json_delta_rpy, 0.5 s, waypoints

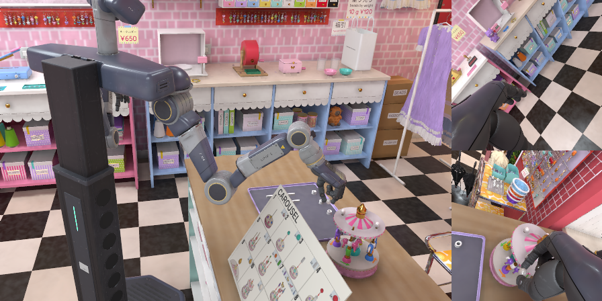R 228 -700 193, 0 0 -100, 26 -96 0, 3, tips 15 33 124, 16 59 125, 6 44 70, -10 41 61, -21 40 56. L 411 368 218, 0 0 -100, -92 -39 1, 96, tips 15 12 123, 21 -106 124, 4 -106 125, -13 -107 122, -28 -104 102. Base. Camera -817 -964 858, 76 47 -44, 54 -84 3

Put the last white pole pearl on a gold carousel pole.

{"right": {"position": {"x": -34.1, "y": -59.8, "z": 11.1}, "rotation": {"roll": -0.1, "pitch": -0.1, "yaw": -29.6}, "grip": 0.00, "thumb": {"thumb_x": -0.2, "thumb_y": 3.9, "thumb_z": -1.0}, "index": {"index_x": 0.1, "index_y": -3.8, "index_z": -1.2}, "middle": {"middle_x": -0.1, "middle_y": -0.3, "middle_z": 0.4}, "ring": {"ring_x": -0.1, "ring_y": 0.1, "ring_z": -0.2}, "little": {"little_x": 0.4, "little_y": 0.0, "little_z": 0.0}}, "left": {"rotation": {"roll": 0.0, "pitch": -0.1, "yaw": 0.0}}, "base": {"forward": -0.1, "left": -0.1, "turn_left": 0.0}}
